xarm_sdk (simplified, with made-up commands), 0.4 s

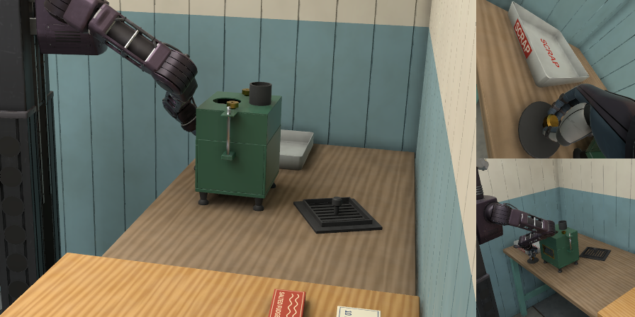R 403 65 36, 2 -3 -100, 93 36 1, 16, tips 13 24 105, 20 53 105, 5 53 105, -9 36 47, -18 35 43. Base. Camera 516 -1966 683, -1 95 -30, 100 2 3
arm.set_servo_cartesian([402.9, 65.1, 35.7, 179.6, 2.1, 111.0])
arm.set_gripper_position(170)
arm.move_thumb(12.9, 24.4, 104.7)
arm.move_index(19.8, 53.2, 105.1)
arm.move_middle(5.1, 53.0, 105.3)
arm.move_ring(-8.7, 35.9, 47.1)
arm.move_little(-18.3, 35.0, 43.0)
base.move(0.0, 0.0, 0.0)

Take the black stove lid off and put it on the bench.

arm.set_servo_cartesian([402.8, 65.2, 36.3, 179.6, 2.1, 111.0])
arm.set_gripper_position(323)
arm.move_thumb(12.8, 14.8, 104.8)
arm.move_index(19.6, 63.3, 105.3)
arm.move_middle(5.0, 63.3, 105.5)
arm.move_ring(-8.8, 35.5, 48.6)
arm.move_little(-18.1, 34.5, 44.5)
base.move(0.1, 0.1, 0.0)
